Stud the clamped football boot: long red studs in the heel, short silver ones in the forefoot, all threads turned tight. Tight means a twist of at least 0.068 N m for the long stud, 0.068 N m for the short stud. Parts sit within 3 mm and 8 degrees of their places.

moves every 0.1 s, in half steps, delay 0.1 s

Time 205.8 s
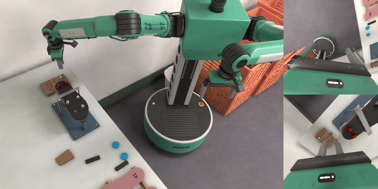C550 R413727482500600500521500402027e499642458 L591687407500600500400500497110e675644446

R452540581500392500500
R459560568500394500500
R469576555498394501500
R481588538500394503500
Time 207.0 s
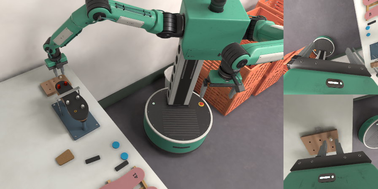C550 R399767502500600500580500560027e465647495 L591687407500600500400500497110e676644445

hold
R500504503
R499512506
R501522504
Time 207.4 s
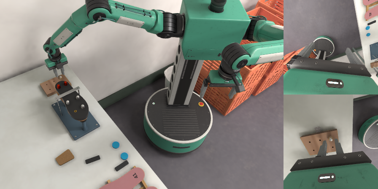C550 R399768502500600500580500560027e465647495 L591687407500600500400500497110e676644445

R501528504
R500524503
R501514502
R501504502
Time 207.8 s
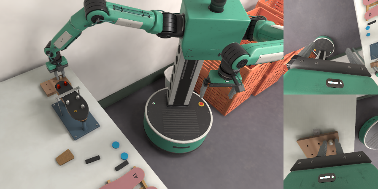C550 R399773503500600500580500560027e463651496 L591687407501600500400500497110e676644445

hold
hold
R502498503500500500482
hold
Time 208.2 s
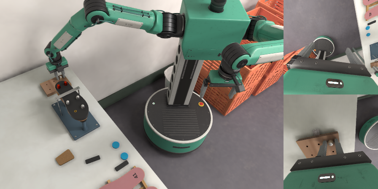C550 R399774503500600500580500560026e463652496 L591687407500600500400500497110e676644446

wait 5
R503498500
hold
hold
hold
R503482500
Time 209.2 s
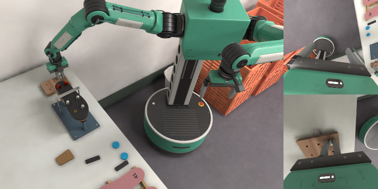C550 R399774503500600500580500560016e463652496 L591687407500600500400500497110e676644445

R503460500
R501428502
R501404502
R505390496500492500500
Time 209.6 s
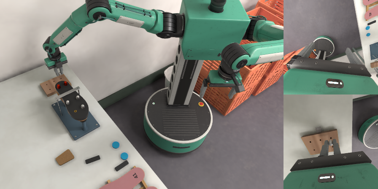C550 R399763503500600500580500560016e466646495 L591687407501600500400501497110e676644446

R508388491500486500500
R514390479500480500500
R522398463500474500500
R530414441500472500500
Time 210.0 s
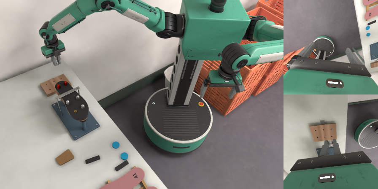C550 R401739499499600500572501569016e475632494 L591687407501600500400501497110e676644446

R541432422502474499500
R546456410500474500500
R551474404500474500500
R550488402499474498500
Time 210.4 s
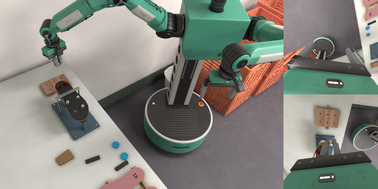C550 R410727481499600500557500582016e487622488 L591687407500600500400500497110e675644446

R550494402499472498500e537500456
R552498401500472500500
R553498399498474501500
R552496401497474500500
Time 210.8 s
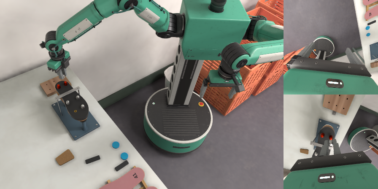C550 R421726458500600501539499592016e497621479 L591687407501600500400501497110e675644446

R552496401499472498500
R550496402500474500500
R550496399498474501500
R550502405497474500500
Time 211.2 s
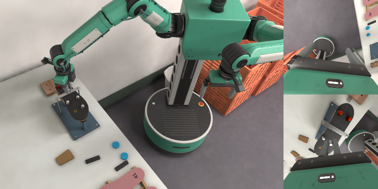C550 R432726436499600501519500598016e504623471 L591687407501600499400501497110e675644446

R546508416499474498500
R531518445500478500500
R515524473498486501500
R507516492497492500500
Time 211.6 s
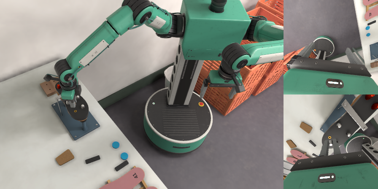C550 R440730420500600501501499600016e508627464 L591687407500600500400500497110e675644446

hold
R502496503500500500500
hold
hold
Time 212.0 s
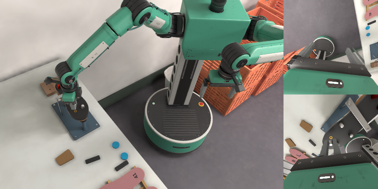C550 R440731419500600500499500600016e507627464 L591687407501600499400500497110e675644446

R502508503
R501518504
R501522504
R500522503
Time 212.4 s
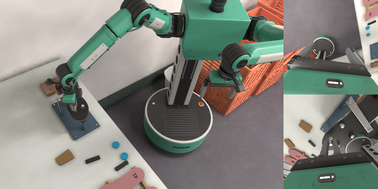C550 R440734419500600500499500600016e506629463 L591687407500600500400500497110e675644446

R501518502
R502514503
R502508503
R502504503
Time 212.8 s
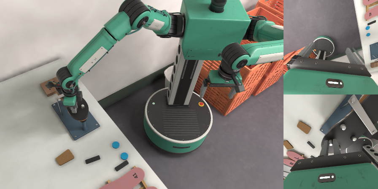C550 R440738419500600500499500600016e505631462 L591687407500600500400500497110e675644446

hold
hold
hold
hold
R502498503500526500500
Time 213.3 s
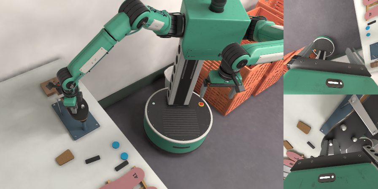C550 R440739419500600500499500600016e505631462 L591687407501600500400500497110e675644446

R502498503500554500500
R502498503500582500500
R502498503500600500500
R502498503500608500500
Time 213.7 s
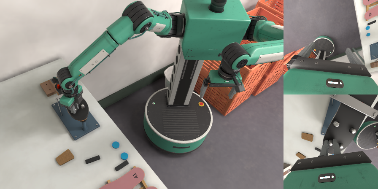C550 R440739419500600500545500589016e508633458 L591687407501600500400500497110e675644446

R501498502501608502500
R501498502503608500500
R501498502500610500500
R501500502500610500500
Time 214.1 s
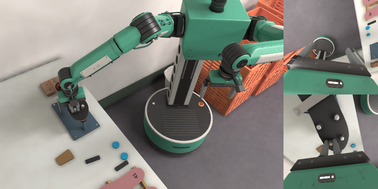C550 R441739419500600500596500527016e516639451 L591687407500600500400500497110e675644446

R501500502501610502500
R501500502501612502500
R500500503500610500500
R500500503500608500500
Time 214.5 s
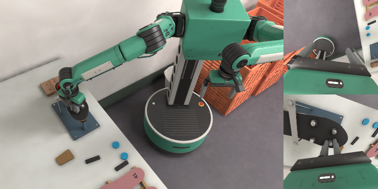C550 R441739419500600500584500446016e522646444 L591687407500600500400500497110e675644446

R500500503501610502500
R500500503501610502500
R500500503501610502500e510534484
R500500503501610502500
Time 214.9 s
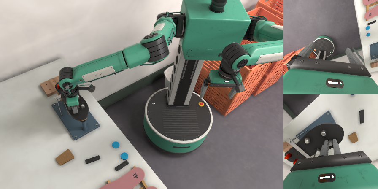C550 R441740419500600500517500402016e526654440 L591687407500600500400500497110e675644446

R498500504500610500500
R498500504500612500500
R498500504501612502500
R499500506501610502500e504530489
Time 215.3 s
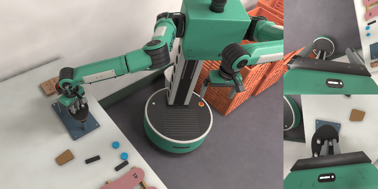C550 R441740419500600499438500422016e528660437 L591687407500600500400500497110e675644446

R499500506501610502500
R499500506502610499500
R499500506502610499500
R499500506500604500500
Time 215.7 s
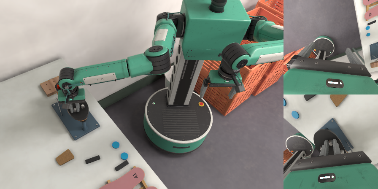C550 R441740419500600500400500494016e530665435 L591687407500600500400500497110e675644446

R499500506500590500500
R502500506500558500500e499508498
R502500506501522502510
R502500506502480499508
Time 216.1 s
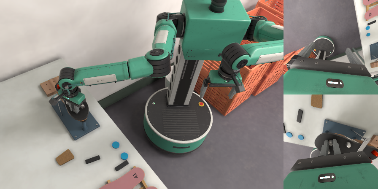C550 R441740419500600499412500547016e531668434 L591687407500600500400500497110e675644446

R501500504502444499500
R501498502500416500500
R502496503500398500500
R502496503498392501500
